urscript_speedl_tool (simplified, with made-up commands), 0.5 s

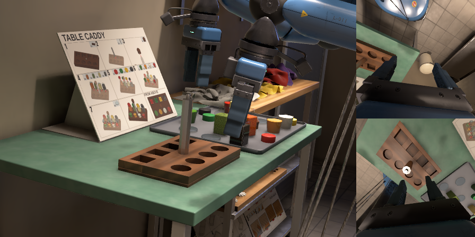R 59 222 1373, -4 100 -2, -47 0 88, 51. L 127 248 1060, -17 98 3, -20 0 -98, 94. Base. Camera 422, 2 23 97, 100 -8 0

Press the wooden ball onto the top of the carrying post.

right: speedl(in_tool([-0.214, 0.144, 0.068, 0.03, -0.06, -0.84]), a=5)
right: rq_move(117)
left: speedl(in_tool([0.000, 0.000, 0.000, 0.00, 0.00, 0.00]), a=5)
left: rq_move(0)
set_base([0.000, 0.000, 0.000])
